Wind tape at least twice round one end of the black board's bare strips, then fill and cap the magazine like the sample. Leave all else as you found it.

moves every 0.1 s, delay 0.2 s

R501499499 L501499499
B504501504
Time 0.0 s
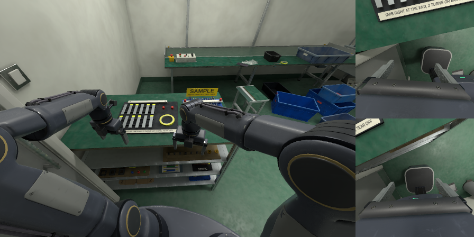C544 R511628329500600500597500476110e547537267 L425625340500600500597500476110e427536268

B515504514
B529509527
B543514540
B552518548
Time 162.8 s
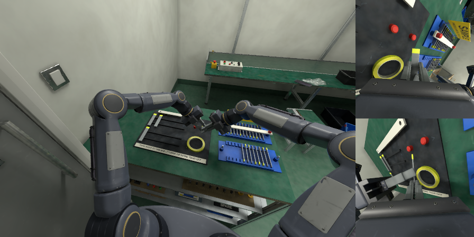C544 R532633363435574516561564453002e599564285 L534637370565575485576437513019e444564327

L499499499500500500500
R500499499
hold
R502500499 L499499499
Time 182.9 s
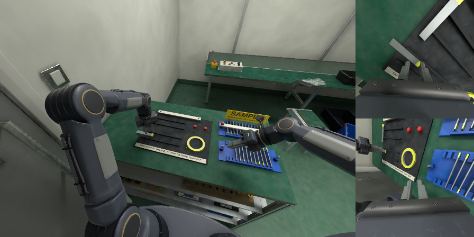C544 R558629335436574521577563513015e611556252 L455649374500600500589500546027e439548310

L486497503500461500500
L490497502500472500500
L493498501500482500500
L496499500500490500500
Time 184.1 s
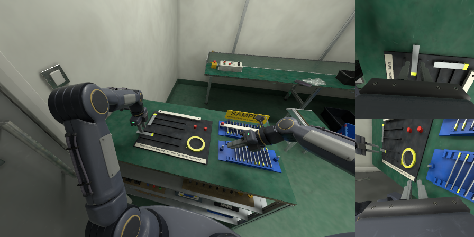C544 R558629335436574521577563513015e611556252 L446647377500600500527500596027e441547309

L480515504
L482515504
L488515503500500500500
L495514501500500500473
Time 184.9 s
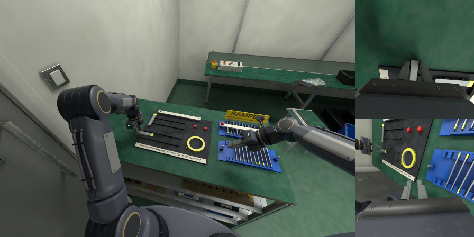C544 R558629335436574521577563513015e611556251 L438656379500600500526500597027e439552315

hold
R499499500 L500498499
R493499502499501501500 L501488499
R484500506498502501500e502505511 L506479498500503498500
R474500510496503502500 L524477496499512492500
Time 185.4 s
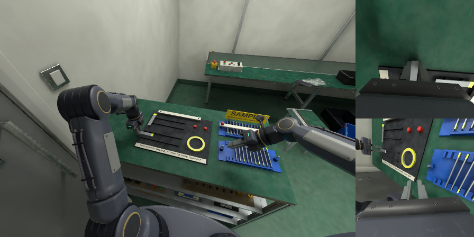C544 R558628335436574521577563513015e611556252 L438657379500600500526500597019e439552315

R465500514495504503500 L545481494498521486500
R459500517494505503500 L559485492499528482500
R456500518494506503500 L566488491501531479500
R455500518494506503500 L567490490503532477500
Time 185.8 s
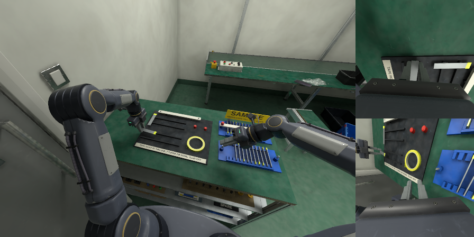C544 R550629339435574520576565507015e611558259 L445649378507600499536499593019e438550312

R456500518494506504500 L568490490505531476500
R457500518494505504500 L569489490508531475500
R463499516495505503500 L567489491510529476500
R470499512496504502500 L565489491511526476500
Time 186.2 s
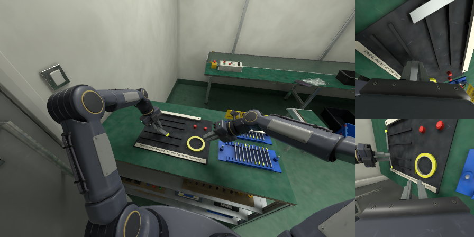C544 R532629346433572518573568495015e605559273 L471645375534594492570481569019e435552313

R478500508497503502500 L558490492511523478500
R487500505498502501500 L543492493510516483500e494515514
R492499503 L529494496507511488500
R495499501 L516496497504506493500
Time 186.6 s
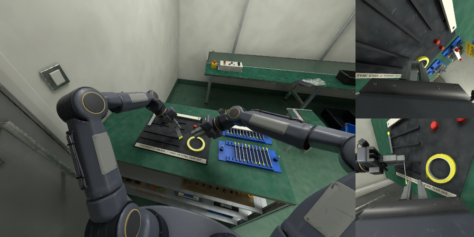C544 R517629353431571517569570485015e599560282 L501640371561578485578445529019e434557318

R497499500500500501500 L509498498502503496500
R499499500 L505499498501501498500
hold
hold
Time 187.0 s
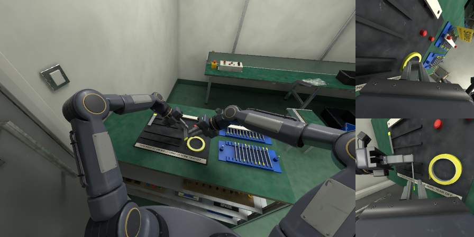C544 R514630354431571517569571484015e597561284 L510639370568571483573434517019e433560321

L500499499500500500500
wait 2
R495505500
R490509501
R487512501
R488510501501500500485
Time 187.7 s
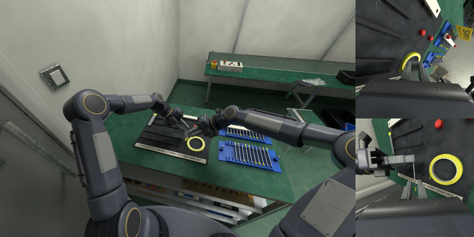C544 R514630354431570517568571484015e597561285 L510639370569571483573433516019e432560321

R493507500
hold
hold
R500499499 L500499499500500500510
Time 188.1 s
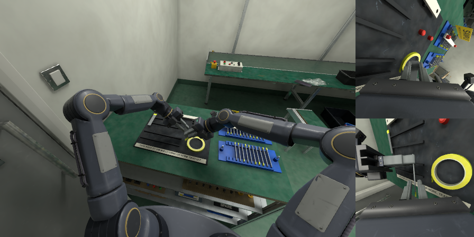C544 R509634355431570517568571484012e595563288 L510639370569571483573433516019e433560321

L500499499500500500508
hold
hold
R501500498 L499499499
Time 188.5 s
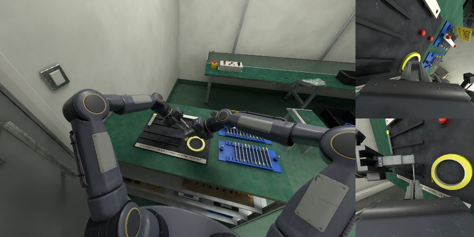C544 R509635355431570517569571484002e595563288 L510639370569571484573433516023e433560321

R510504496500500498500 L491495502502501501500
R521508493500501494500 L480493508505501503500
R539509488501502486500e501484480 L465498519512502509500
R553507484502503479500 L453506528519503515500
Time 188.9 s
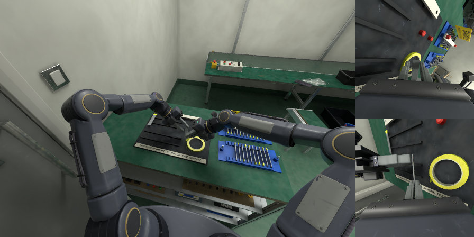C544 R512636354432572517570570484002e595563288 L508638371568572484573434515027e432560320

R563506481502503475500 L445511534522504520500
R563505481501503474500 L444511535522505521500
R564505481501503474500 L443511537522506522500
R565504480501503474500 L443510536521506523500
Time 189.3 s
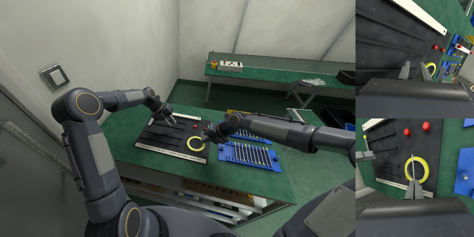C544 R534639348456587521586547482002e594553277 L488640383550587502587450496027e431556317

R561503481501503475500 L447509533518506523500
R555502483500503478500 L451507530516505521500
R539501488500502484500 L464505522511504516500
R526501492500501489500 L476503514508503511500
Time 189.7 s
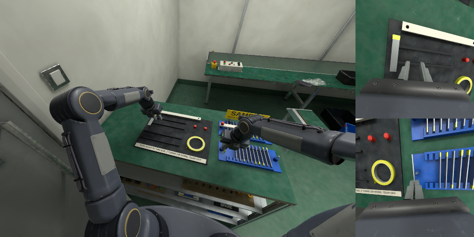C544 R556641342486596523596519480002e589544265 L468644396526594521596479480027e433554315

R514500495500501493500 L487502507504502506500
R508500497 L492501504503501504500
R504499498500500498500
L499500500
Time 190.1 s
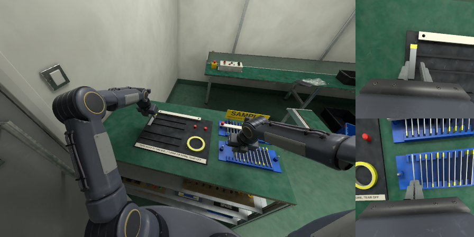C544 R569641338505597523597501477002e587542261 L456646403511594532596498473027e434555316

hold
hold
hold
R501504499
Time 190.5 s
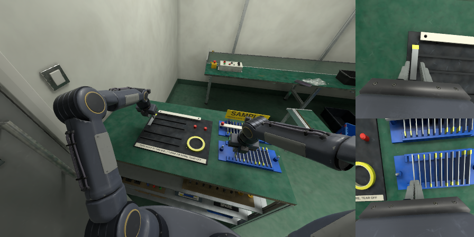C544 R570641338506597523597500477002e586542261 L456646404509594533596500473027e434555316

R501510499
R501514500
R501515501499500500500
R501514502
R501512503
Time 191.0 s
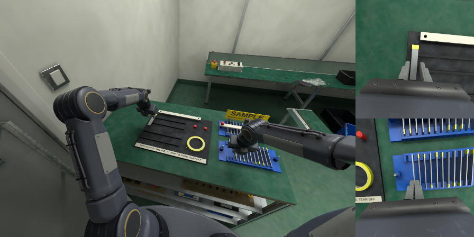C544 R570645338506597523597500477002e587543263 L456646404509594533596500473027e434555316

R501509502500500501500
R500506501 L500500499
R501505500503500499500 L499506499
R500505500506500498500e500500500 L499514498
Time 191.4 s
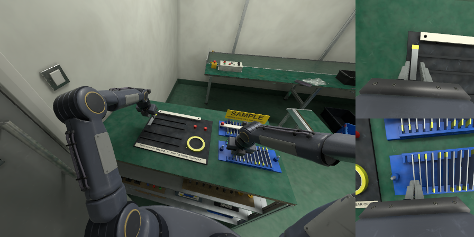C544 R570650339505597522597500477002e587545268 L456646403509594533596500473027e434555316

R500505499507500498500 L499518498
R500504498506500499510 L499515499500499500473
R500502498504500499507 L499509499
hold
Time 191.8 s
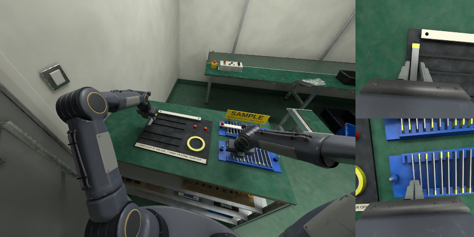C544 R570653340507596528597500477002e587545268 L455651403510594533596500473027e434556318

hold
hold
hold
R500499499 L500497499
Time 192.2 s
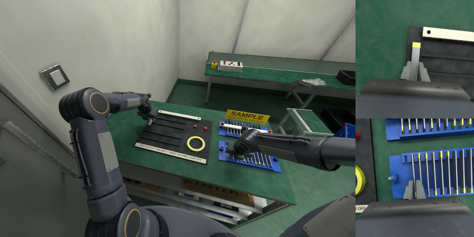C544 R570653340508595532597500477008e586544267 L455654403509594533597500474019e435557319

R500493498 L500487499
R499485499 L502475499500502500500
R497477500501499501500 L507465496500509501500
R494473503500498503507 L514463493500519501500
R482476509500496508500 L524473488500533501500
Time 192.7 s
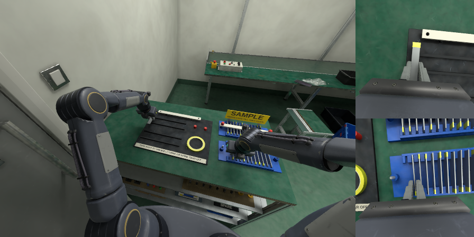C544 R570651339508595531597500477008e586543265 L455649403509594533596500473019e434555317

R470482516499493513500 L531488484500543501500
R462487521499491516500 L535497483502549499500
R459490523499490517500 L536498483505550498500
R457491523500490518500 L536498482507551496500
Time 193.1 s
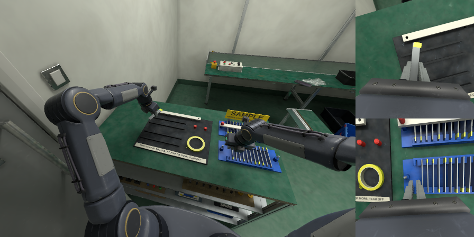C544 R563641343496595531598510483008e588543263 L464638399520594526577501436019e431554314

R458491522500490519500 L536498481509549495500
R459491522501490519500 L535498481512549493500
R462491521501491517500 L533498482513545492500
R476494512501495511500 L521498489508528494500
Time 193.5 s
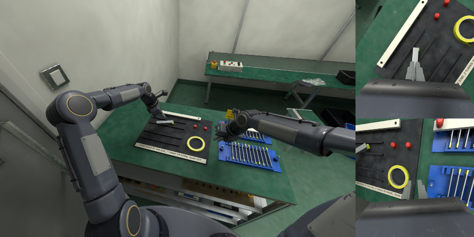C544 R546638353468591528594534496015e593550272 L479638392539591513517507402000e425559317

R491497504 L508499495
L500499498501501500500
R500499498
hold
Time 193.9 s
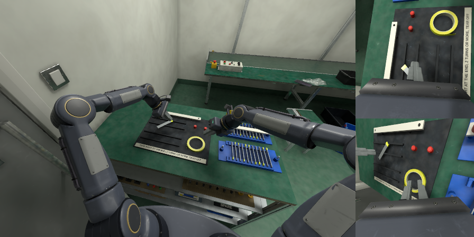C544 R535635359452584525587549504015e596556278 L488638388550586505476519405000e422564319

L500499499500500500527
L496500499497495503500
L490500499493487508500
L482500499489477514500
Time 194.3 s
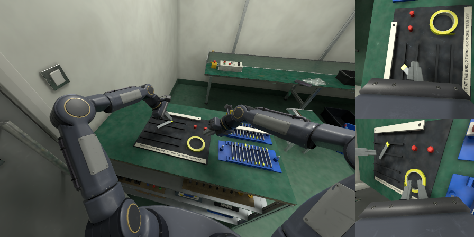C544 R535635359452584525587549504015e596556279 L488638388550587505476519405000e422563319

L475501499486468518500
L471501499486462521500
L470501500488461522500
L473504499492465520500
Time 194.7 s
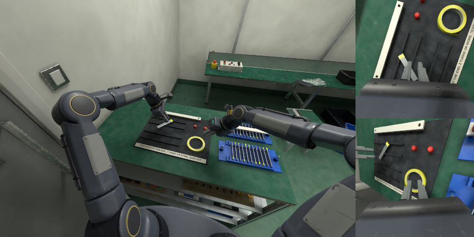C544 R535635359452584525587549504015e596556279 L481638387533594504504503400023e428559318

L478509499495472517500
L487512499498483511500
L495514499499492505500
L499512498
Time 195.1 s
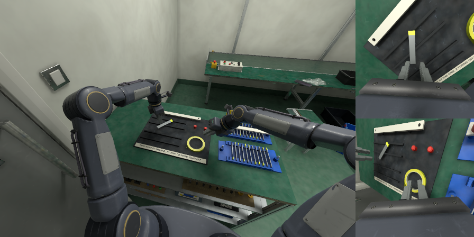C544 R535635359452584525587549504015e596556279 L471640388507600501547498412027e438556319

L499507499
L500503499
hold
hold
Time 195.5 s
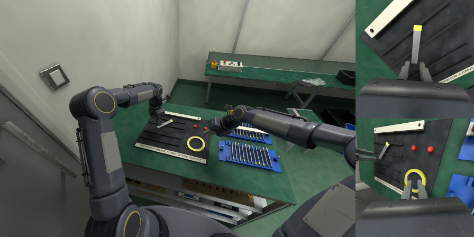C544 R535635359452584525587549504015e596556278 L469645388500600500556500417027e440557320

hold
L499506498
L497513497
L497516497
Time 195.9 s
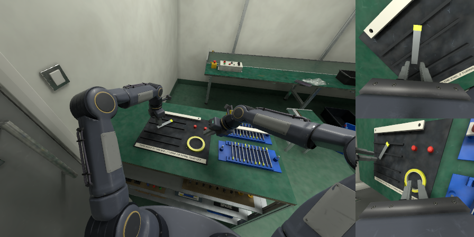C544 R535635359452584525587549504015e596556279 L469646388500600500556500417027e440557321

L498514498
L499513499
L499511499500500500473
L500506499
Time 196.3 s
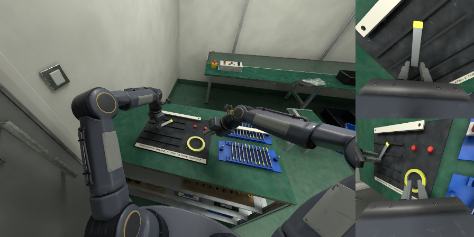C544 R535635359452584525587549504015e596556278 L468651387500600500556500417027e439559322

hold
R500499499
hold
hold
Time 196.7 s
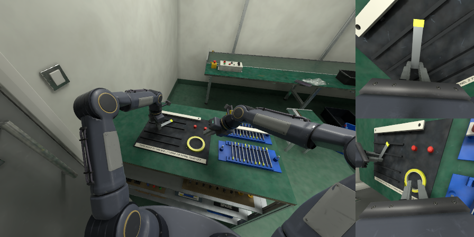C544 R535635359452584525587549504015e596556278 L468655387500600500556500417019e439560323

L500497499
R498498500499501502500 L500486499
R496496502498502505500 L502474499501501499500
R493495503496503507500 L510465498500509496500
R491494504495503509500 L519464497499520493500
R490493505494504510500 L531475496500534488500
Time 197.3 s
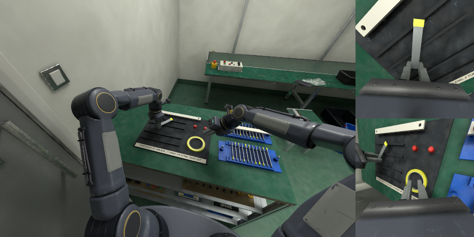C544 R535635359450583525586552502015e597557279 L468650387500600500556500417019e439558321

R490492504494504510500 L540491494501543483500
R490492504494503509500 L546499493504547480500
R492494503495503508500 L547499494507548479500
R495495502496502506500 L545499494511546479500
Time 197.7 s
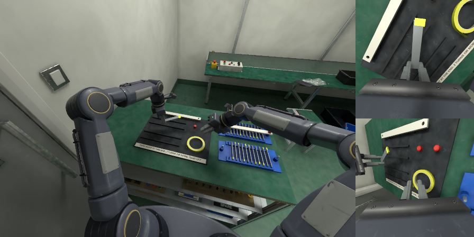C544 R531632361440577521578562493015e598560282 L479640386515599497516494401019e436558321

R496496501497501504500 L545499494514546478500e487526516
R496497501498501503500 L546499494517545477500
R497498501498501502500 L545498494519543476500
R498498500499501502500 L544498494521540476500
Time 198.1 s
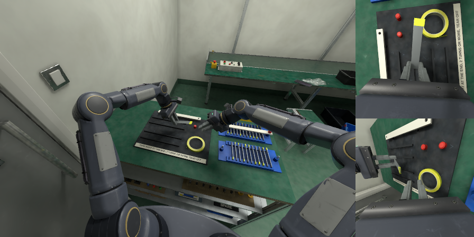C544 R528630363434573518572568487015e599563284 L499640383540591491451513414019e431567326

R499498500499501502500 L540498494521536477500
R499499499 L531498495518526482500
R499499499499500501500 L522498496514519487500
R499499499 L513498497508511492500
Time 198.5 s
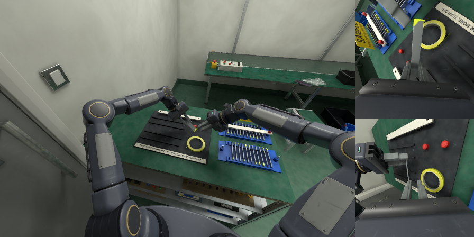C544 R527630363432571518570570484015e599564285 L516640381561578485424552460019e428579333

L507499498504506496500
R500499499 L503499499502502498500
L501499499501501499500
hold
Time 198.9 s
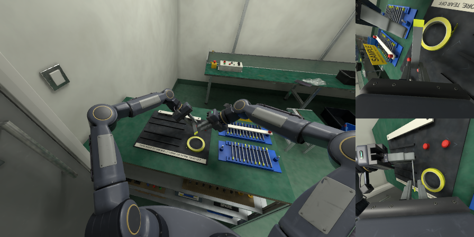C544 R527629363431571517569571484015e599564285 L523639381568571483427566483019e428585335

R500499499
hold
hold
R495504500
R490509501
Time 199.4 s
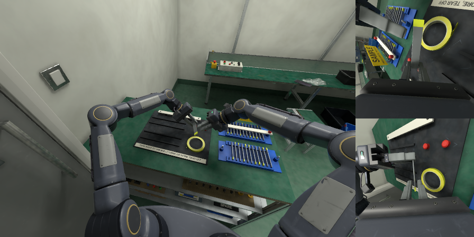C544 R527629363432571517569571484015e599564285 L523639381569571483427567484019e428586336

R487511502501499501500 L500499499
R488510502501499501485
R493506501
hold
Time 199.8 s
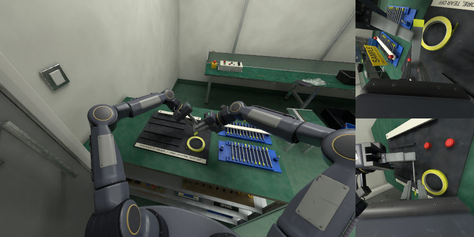C544 R524632364431571517569571484015e598566288 L523639381569571483427567484019e428586336

hold
L500499498500500500510
L500499498500500500508
hold
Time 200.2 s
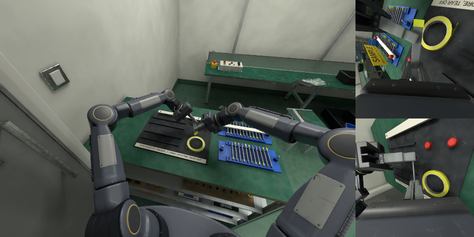C544 R522634365431570517569571484002e598567289 L523639381569571484427567484019e428586335

hold
R501500498 L499499499
R509504494501501497500 L493494499497497502500
R520509489501501492500 L485489498493492505500
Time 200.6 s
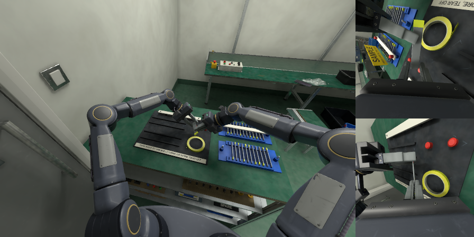C544 R522634365431570517569571485002e598567289 L523639380569571484427567484027e428585335

R536510479501503482500 L479487492485480511500
R548508470502504474500 L476490486477469517500
R555506464502504469500 L474490483474461520500
R557506464501504467500 L473491483474459521500
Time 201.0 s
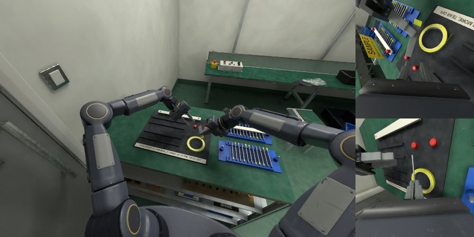C544 R532638359444581520579559483002e597561284 L517636378564576485426554460027e426580332

R555505467501504468500 L474491484476457521500
R550504470500503471500e483480474 L473491484478455520500
R538503476500503479500e490488483 L473491484481453519500
R525501484500502486500 L473491483482453519500
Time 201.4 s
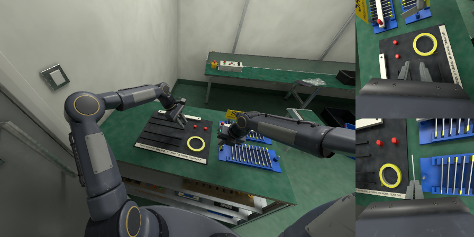C544 R553640347480595524595525480002e588546269 L507633373550586489450518415027e429563322

R514500491500501491500 L473490483484451518500
R508500495500500495500 L473490484487451518500
R504500497500500497500 L472490483490450517500
R502500497 L473490483493450516500
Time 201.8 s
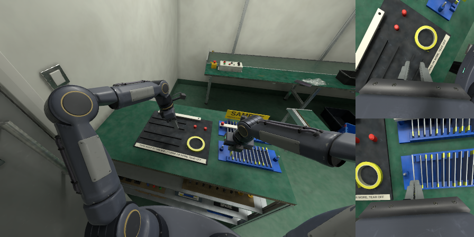C544 R565641340504597524597502477002e585542263 L495629366529595493523486404027e433550311

L473490484496450515500
L474490485497452515500
L479491487499459512500
L485493490500470508500
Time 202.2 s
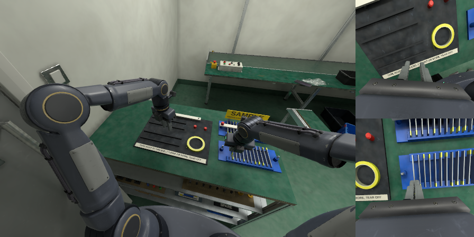C544 R566641339505597524597500477002e585542263 L484625360510599499582491443027e436543300

L492497494501484504500
hold
hold
hold
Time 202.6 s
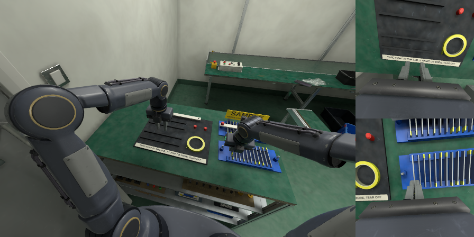C544 R565641339505597524597500477002e585542263 L478623357500600501597500477027e437540294

R500504500 L500499499
R500509501500501500500
R500513502
R500514502499500500500
R500515502
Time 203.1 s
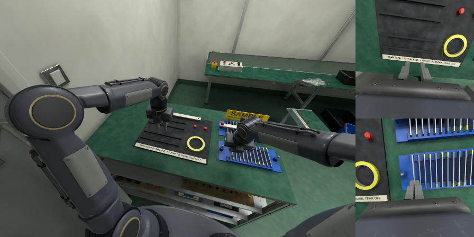C544 R565643339505597524597500477002e585542265 L478623357500600501597500476027e437540294

R501512502499500500500
R501508502
R501505502
R500505500503500500500
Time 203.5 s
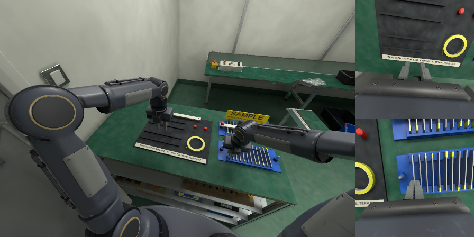C544 R566649341505597522597500477002e585544269 L478623357500600501597500476027e437540294

R500506499506500499500
R500505498507500498500
R499504498507500498510
R499502498504500499507
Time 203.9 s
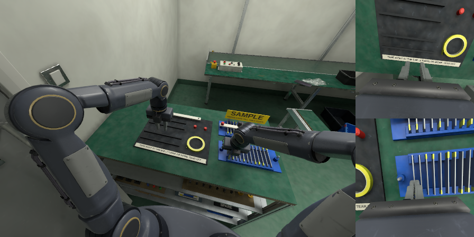C544 R566652341506596526597500477002e584544270 L478623356500600501597500476027e437540294

hold
hold
hold
hold
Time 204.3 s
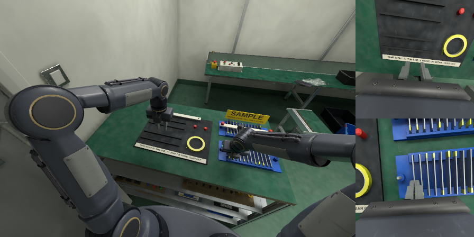C544 R566653341507595531597500477002e583544270 L478623357500600501597500476027e437540294

R500498499
R500490499
R500481499
R500472499
